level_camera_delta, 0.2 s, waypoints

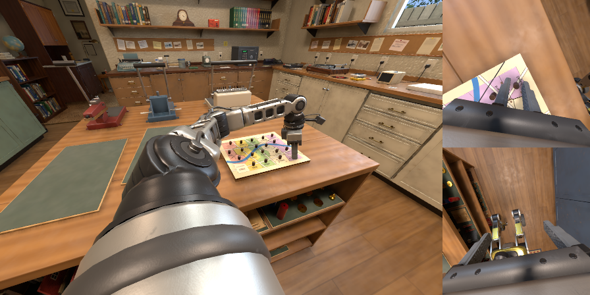R 300 72 -153, 0 100 0, 31 0 -95, 110. L 302 368 483, 25 96 -10, -38 0 -92, 24. Base. Head 72 35. Camera 403, 0 57 82, 100 0 0

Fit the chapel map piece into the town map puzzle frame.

R500500500 L500499500500500500500
